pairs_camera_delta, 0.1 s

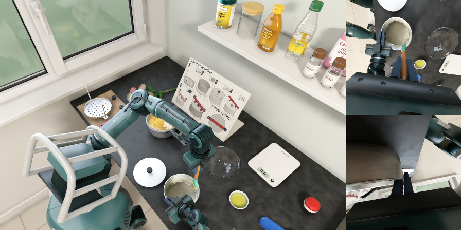R -20 367 1054, -53 -5 85, -76 47 -44, 5. L 93 206 930, 1 67 74, 84 -41 36, 13. Base. Camera 1091, 1 -67 -75

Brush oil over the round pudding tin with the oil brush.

R: position x=+0 y=+0 z=+0 rotation rx=+0.1 ry=-0.2 rz=+0.2 grip=-5 | L: position x=-2 y=+1 z=+1 rotation rx=+0.2 ry=-1.0 rz=-0.3 grip=-13 | base forward=+0 left=+0 turn_left=+0.0
